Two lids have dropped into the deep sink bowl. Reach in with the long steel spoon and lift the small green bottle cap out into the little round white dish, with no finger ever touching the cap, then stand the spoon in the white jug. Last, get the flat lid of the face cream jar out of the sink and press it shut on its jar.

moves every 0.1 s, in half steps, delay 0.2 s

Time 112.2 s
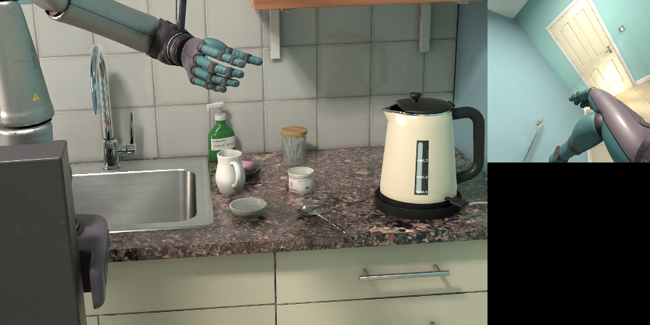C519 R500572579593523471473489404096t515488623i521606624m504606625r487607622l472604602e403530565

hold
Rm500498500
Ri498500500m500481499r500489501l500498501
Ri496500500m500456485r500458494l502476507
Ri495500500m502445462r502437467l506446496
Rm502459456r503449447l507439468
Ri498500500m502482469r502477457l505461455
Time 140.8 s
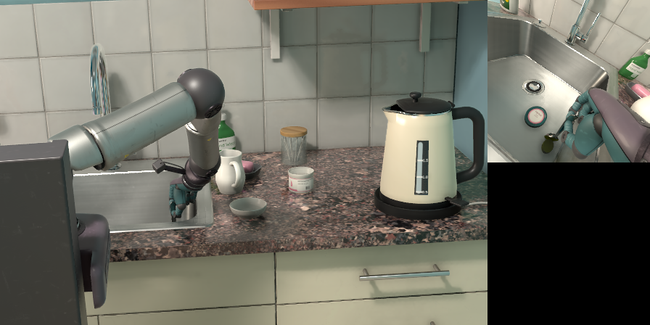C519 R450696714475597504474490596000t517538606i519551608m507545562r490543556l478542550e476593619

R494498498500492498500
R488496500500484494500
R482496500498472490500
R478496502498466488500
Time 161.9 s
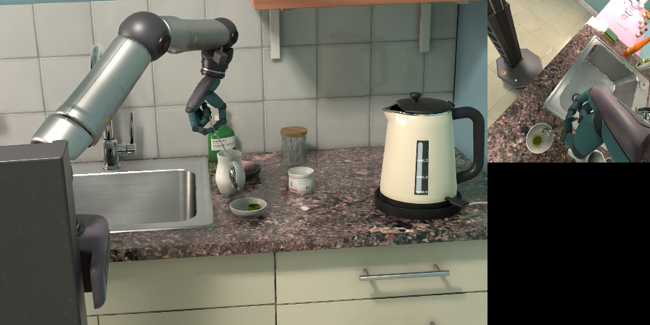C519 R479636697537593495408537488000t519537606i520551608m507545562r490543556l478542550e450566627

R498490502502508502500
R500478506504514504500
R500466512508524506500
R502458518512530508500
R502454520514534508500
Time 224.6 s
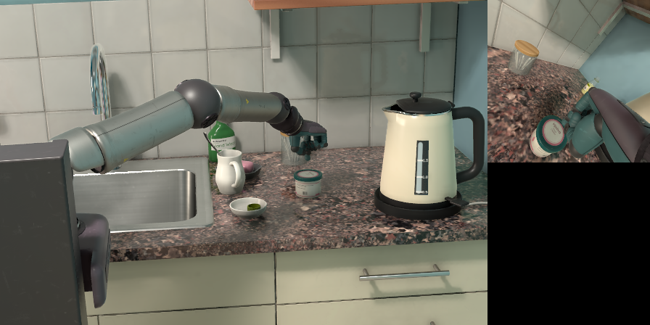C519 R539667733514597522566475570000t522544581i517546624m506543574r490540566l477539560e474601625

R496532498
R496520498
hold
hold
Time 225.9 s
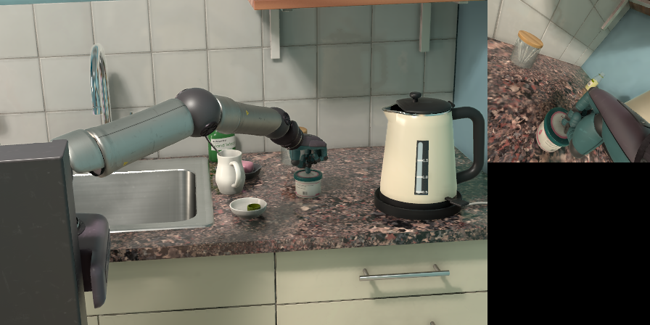C519 R539674733514596523566474570000t521544580i518547624m506543574r490540566l477539560e474605626

hold
hold
hold
R496522496
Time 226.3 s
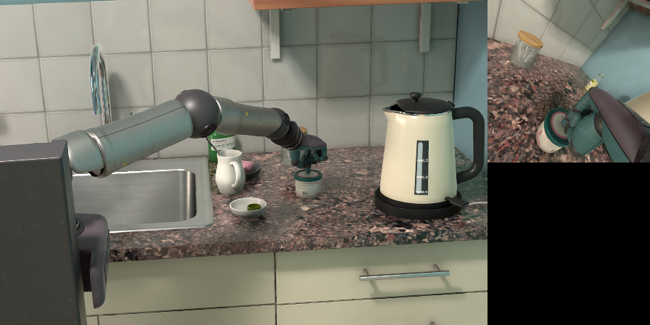C519 R539674733514596523566474570000t521544580i517546624m506543574r490540566l477539560e473606627

R496526496
hold
hold
R496532496
R496536496
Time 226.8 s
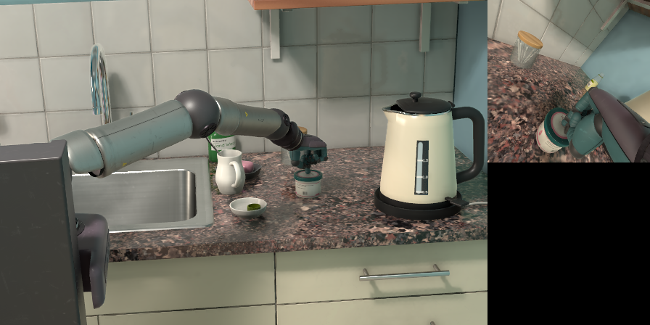C519 R539674733515596523566473570000t521544580i517546624m506543574r490540566l477539560e473606627

R496536496
R496536496
hold
hold
R496540496i499503501
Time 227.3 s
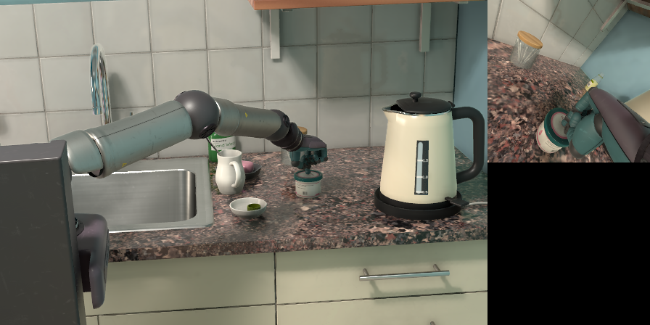C519 R539675733515596524566472570000t521544580i518546624m506543574r490540566l477539560e473606627

R496544496
hold
Ri499505501
hold
Ri499506501
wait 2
R496524496e506514498
R496504496
R494482494496500502500i498507502
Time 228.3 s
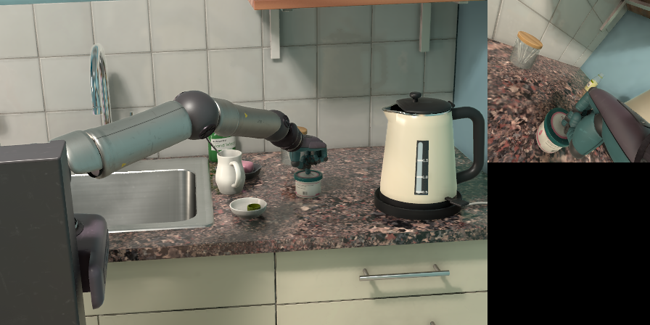C519 R539675733515596524566472570000t521544580i517547624m506543574r490540566l477539560e474606627

R490456490500500498500i498507502
R480426478508500494500
R471408463514500490500i500499500
R471420459514500492500i501496499
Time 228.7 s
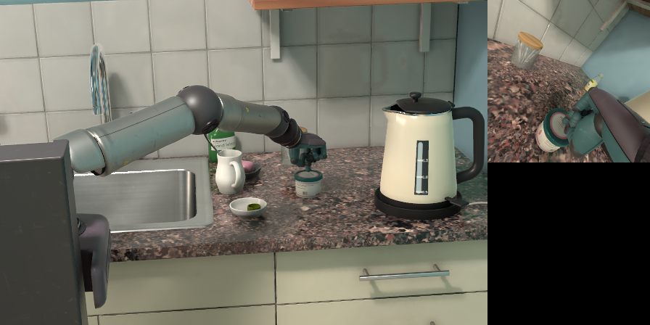C519 R538670732515596524566472570000t521544580i516552626m506543574r490540566l477539560e474599624

R475438463510500494500
R479456472508500496500
R480460476508500496500
R480462476508500496500
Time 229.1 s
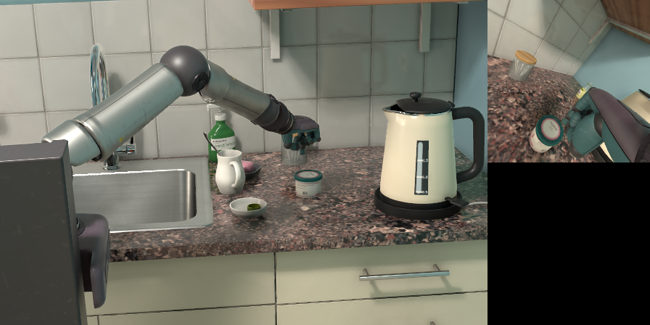C519 R534658727520593531564464568000t521544580i517548625m506543574r490540566l477539560e467580623

R480456476508500496500
R486456478506502494500e403472554
R494468484504502496500e441486531
R500484490e474496515
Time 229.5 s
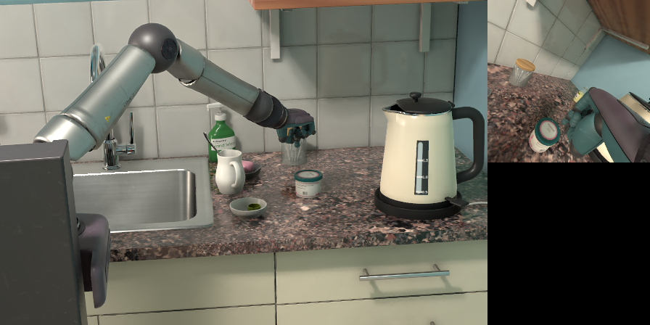C519 R531651724522591535563460566000t521544580i517548625m506543574r490540566l477539560e450571632

Re494500506
hold
hold
hold
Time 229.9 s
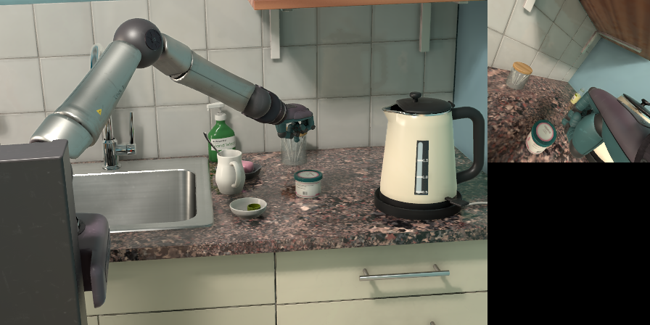C519 R531650723522591535563459565000t521544580i517548625m506543574r490540566l477539560e446570634

Rt499500507i499507502m500500503r500500501
Rt498493527i499525504m499504520r500499512l501498503
Rt496470542i501538503m498525542r499508536l501499523
Rt495452535i502545498m498549545r498542553l498522545
Rt496451516i503532497m499557529r498559542l493557541
Rt498471501i503524495m500534509r499555518l492562519
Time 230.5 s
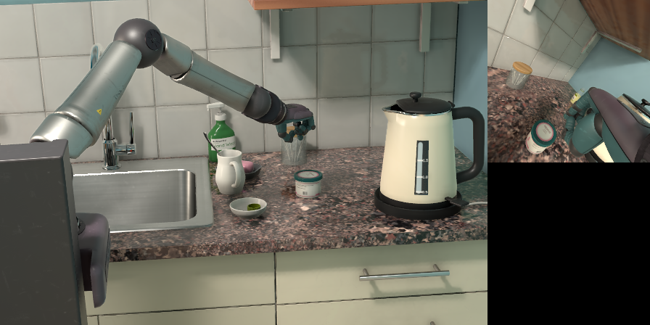C519 R531650723523591535563459565021t518529616i517575629m505555607r489541592l479536574e446570634

Rt499487498m500519500r500527501l498542498
Rt500495499r500514498l500517494
Rr500506499l501507497
hold
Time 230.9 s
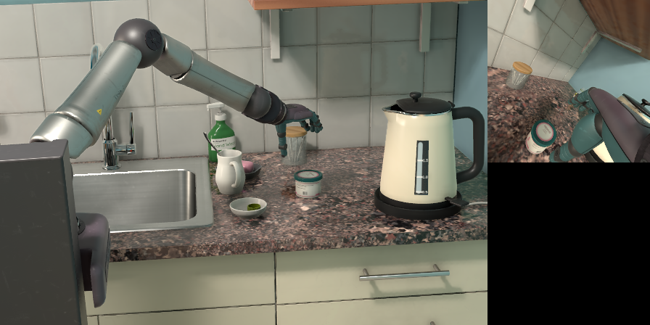C519 R531650723523591535563459565096t515489623i520601626m504603625r488601622l471600605e446570634

hold
Rm500495500
Ri498504498m500472496r500482501l501494503
Ri496504498m501447477r500452490l503469507
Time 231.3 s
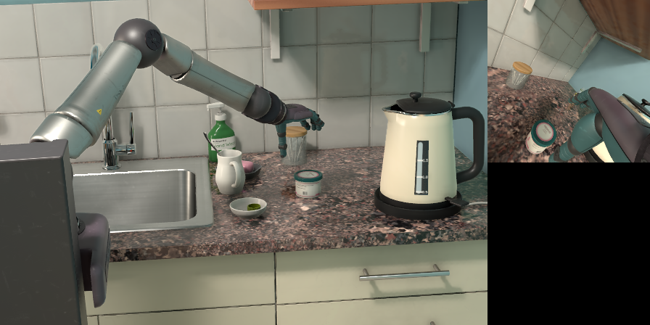C519 R531650723523591535563459565096t515488623i520601626m504606625r488606622l472604602e446570634

Ri495504498m502447460r502437461l507441490
Rm502468456r502456449l506443462
Rm501489471r502483458l503468453
Rm500499489
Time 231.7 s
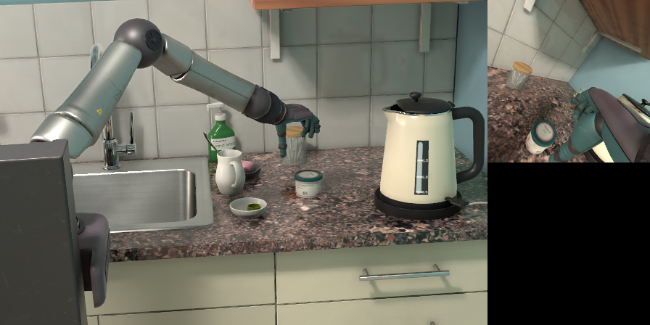C519 R531650723523591535563459565072t515488623i516601625m505548595r489547598l477556603e446570634

Rm500500496l501501491
Rt500504501i500499500r500500497l501501496
R500502500504510504500t500505501
R504508504510520510500
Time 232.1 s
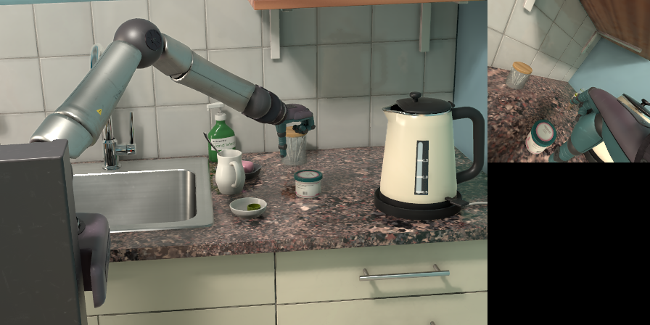C519 R531650723523591535563459565070t515488623i515602625m506544575r490540568l479538562e446570634

R508518508516534518500
R510524512520544524500
R514528514523552530500
R514530516525556533500
